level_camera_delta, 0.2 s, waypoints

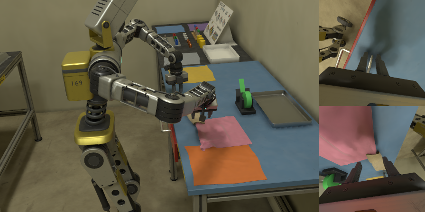R 140 763 1434, -4 82 57, -100 0 -7, 61. L 51 814 1778, 2 100 -5, 93 0 36, 24. Base. Camera 1713, -3 44 90, 100 6 0

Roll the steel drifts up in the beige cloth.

R500501500500500500500 L500504500500500500500 B500500500
